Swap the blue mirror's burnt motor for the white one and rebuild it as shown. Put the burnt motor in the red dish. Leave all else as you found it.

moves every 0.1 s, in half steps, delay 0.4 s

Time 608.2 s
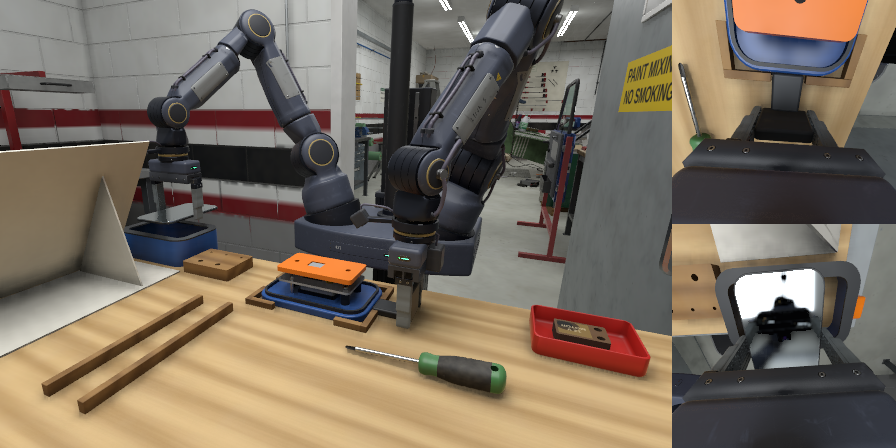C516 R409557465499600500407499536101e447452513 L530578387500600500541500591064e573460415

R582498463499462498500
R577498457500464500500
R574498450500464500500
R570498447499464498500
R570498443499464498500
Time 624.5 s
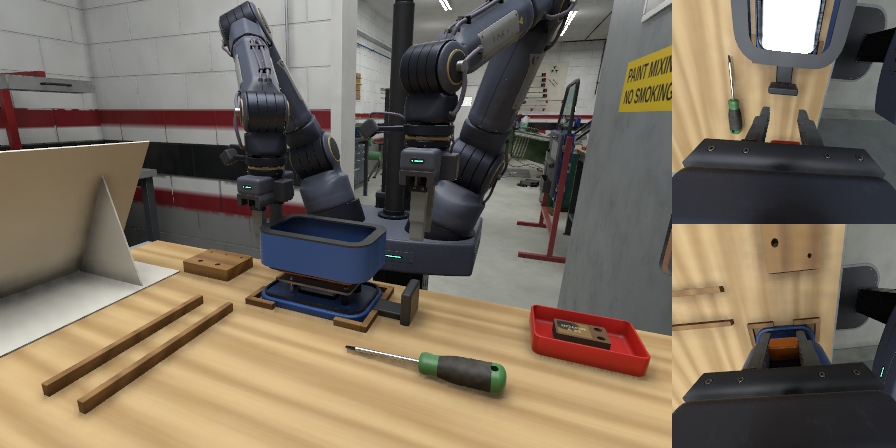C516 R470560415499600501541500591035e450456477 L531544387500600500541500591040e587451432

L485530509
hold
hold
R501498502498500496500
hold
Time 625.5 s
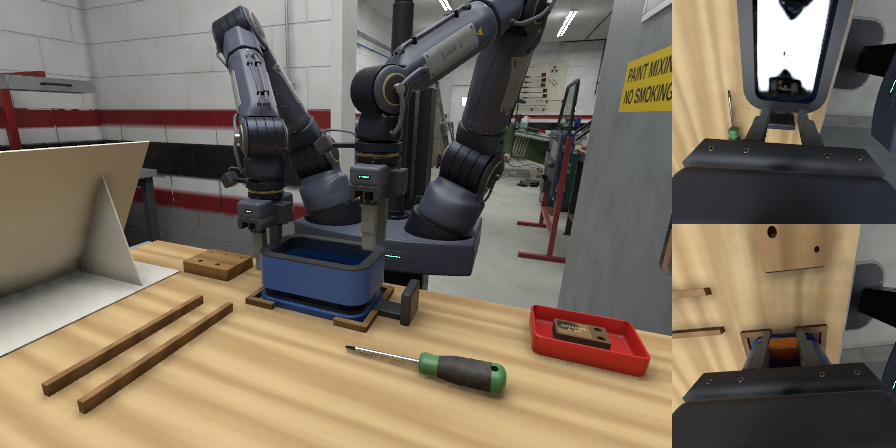C516 R469568415500600500541500591035e448460472 L516550394500600500541500591040e576453427

R496514506 L499518503
R501508502497500499500 L501516502
R504502498 L501516502
R506498495 L501514502
R506498493 L501510502
R504498494 L501508502
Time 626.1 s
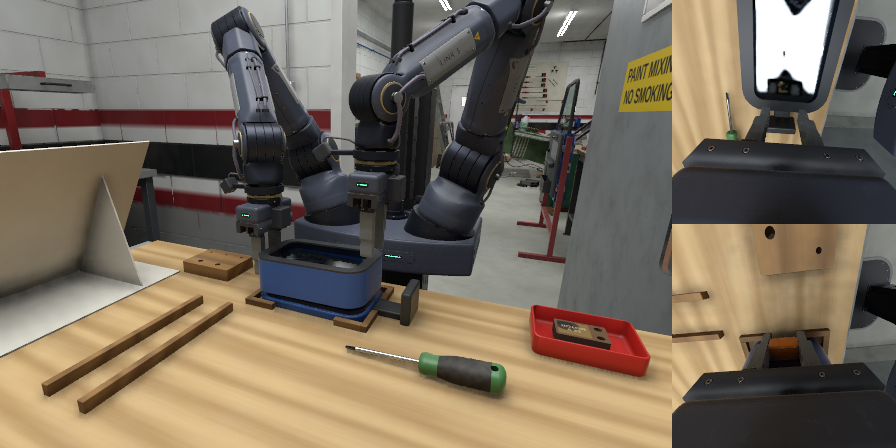C516 R468571415501600497541503591035e448460472 L515554394500600500541500591040e575454425

R502498495499500498500 L501508502
R503498496500502500500 L503510501
R502500499502502499500 L503510501
R502500499502502499500 L501510502
R501502502 L501510502
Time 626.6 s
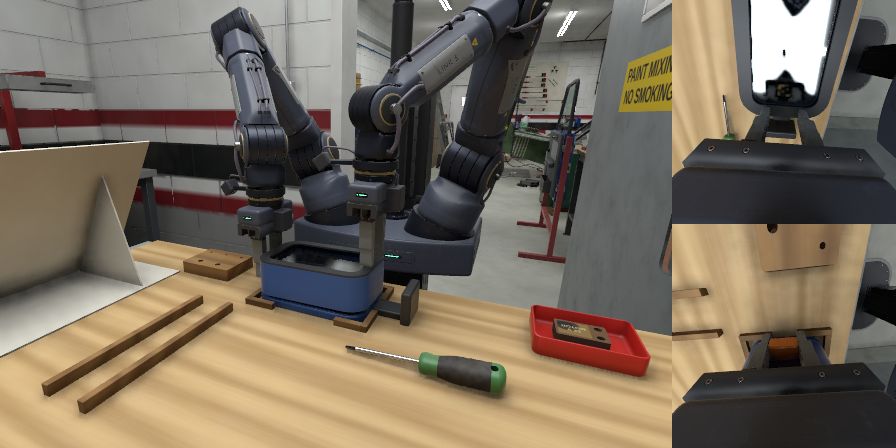C516 R469572414500600498540502591035e448461470 L515557394500600500541500591040e573455424

R501502502 L501510502
hold
hold
R502504499 L501506502
R502508499 L501510502
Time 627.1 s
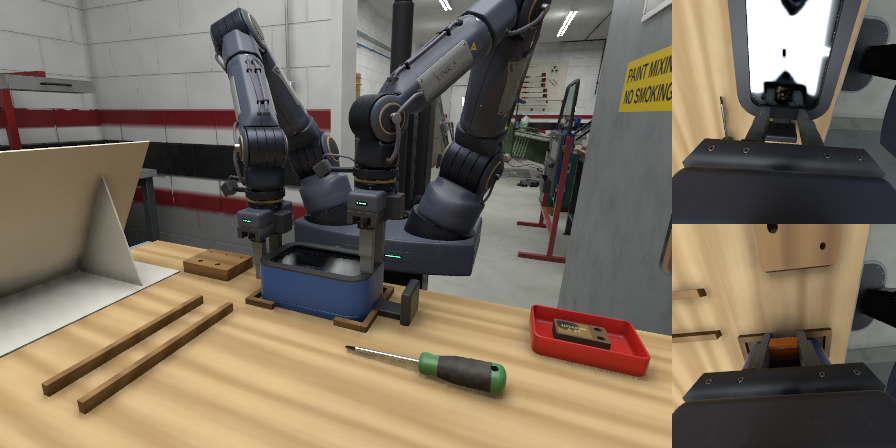C516 R469572414500600500541500591035e448462469 L515560394500600500541500591040e572455423

R500510500 L501512502
R502512499 L501514502500500500500
R502512499 L501514502
hold
hold
hold
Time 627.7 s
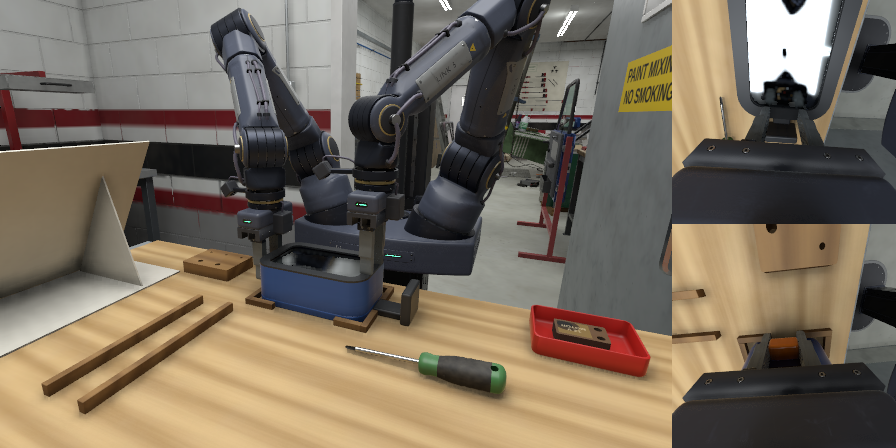C516 R469573415500600500541500591035e448462469 L515560394500600500541500591040e572456422

R502506499
R502502499
R502496499
R502490499
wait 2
R502492499500500500524
hold
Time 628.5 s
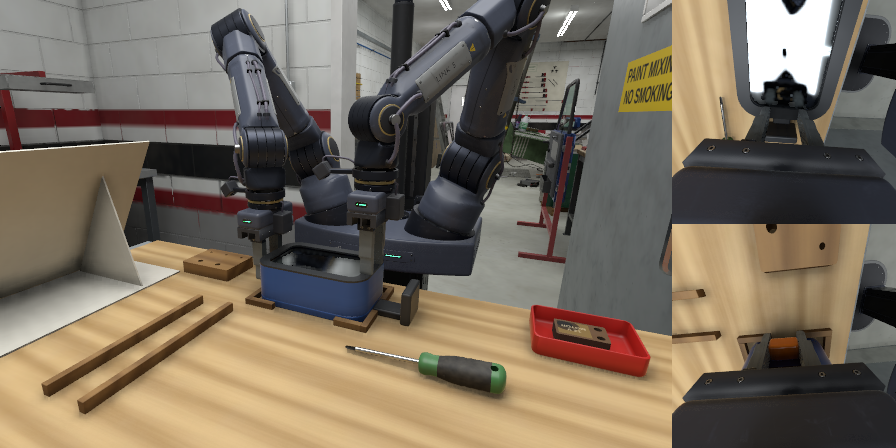C516 R469573415500600500541500591035e448462469 L515560394500600500541500591040e572456422

hold
hold
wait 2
R501492502 L501506502
R501452502 L503468501
R500412504 L505424502
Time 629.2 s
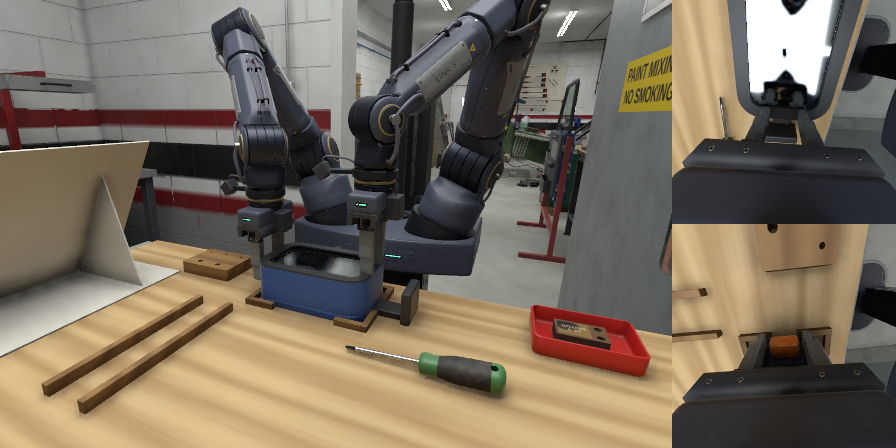C516 R469572414500600500541500591058e448461469 L515560394500600500541500591040e572456422

R493400519 L527412510
R484410536 L552428513
R472432558 L580454515
R458448580 L599468517
R452456591 L607476520
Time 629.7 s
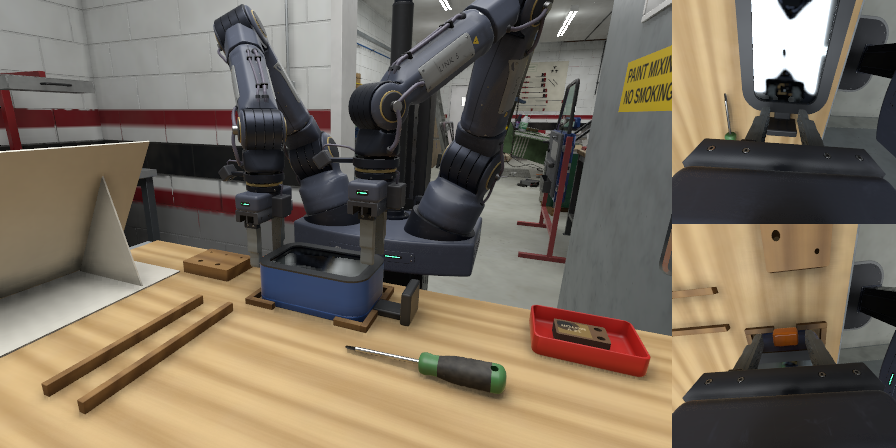C516 R469562414500600500541500591059e449458475 L516553394500600500541500591040e575454426

R452456591 L605478521
R452456591 L610478521
R456460585 L602480520
R473474555 L563486512
hold
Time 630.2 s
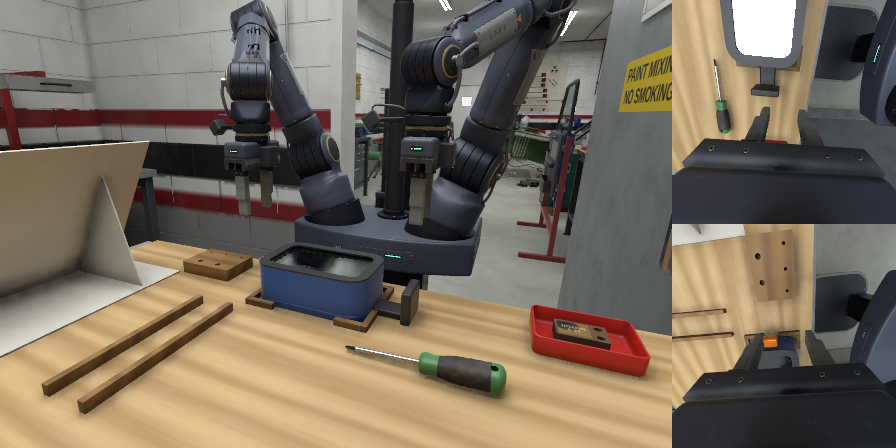C516 R460544431500600500541500591059e452450500 L537540398499600500541500591040e593448441

R498500501
hold
L501500502
hold
R501500502
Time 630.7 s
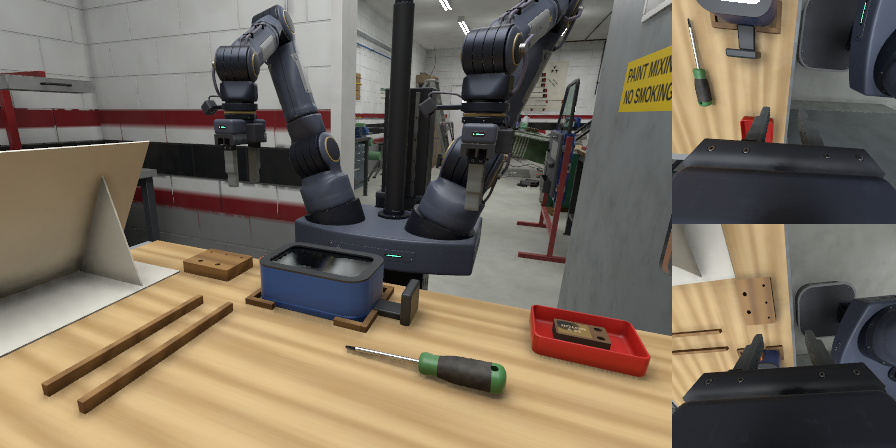C516 R452536447500600500541500591059e458447519 L557536402499600500541500591040e604447456

R498502501
hold
hold
hold
hold
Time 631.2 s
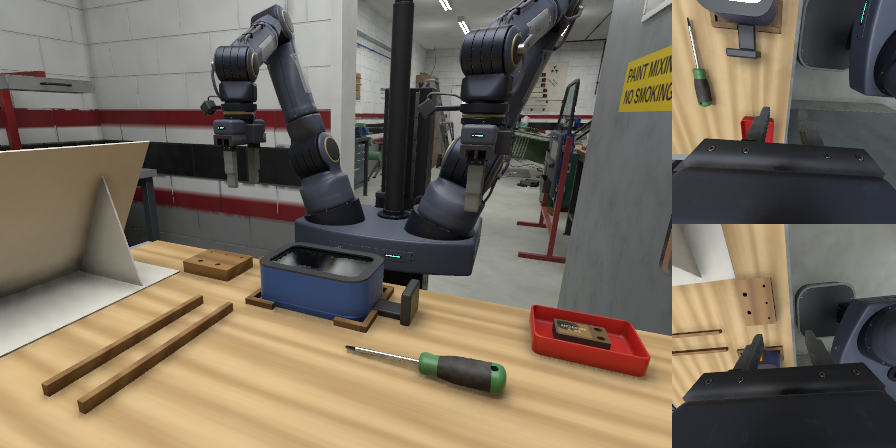C516 R451536447500600500541500591059e458447519 L557536401500600500541500591040e604447456

hold
hold
hold
hold
hold
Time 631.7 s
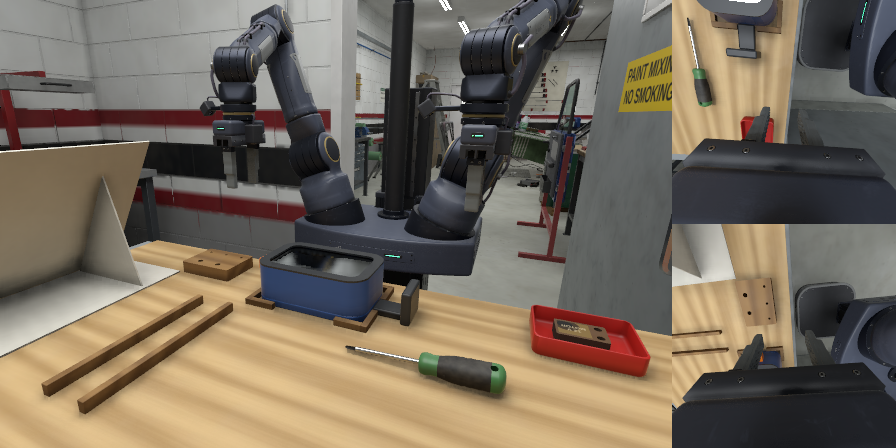C516 R451536447500600500541500591059e458447519 L557537401500600500541500591040e604447456

hold
hold
hold
hold
hold
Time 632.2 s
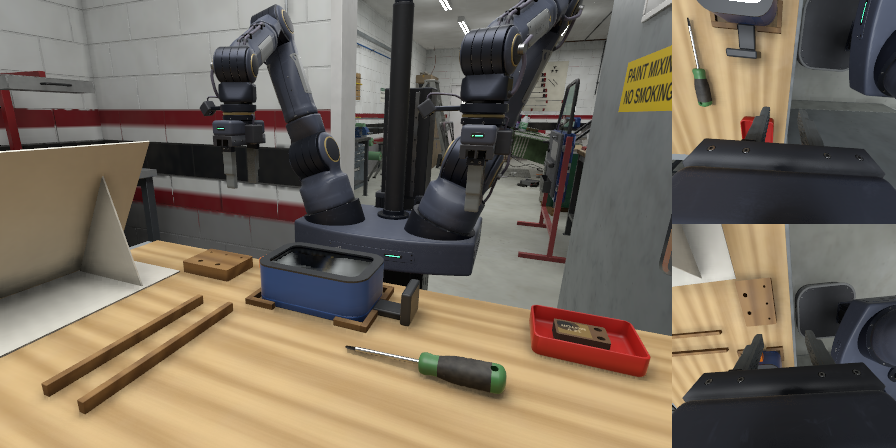C516 R451536447500600500541500591059e458447519 L557537401500600500541500591040e604447456

done
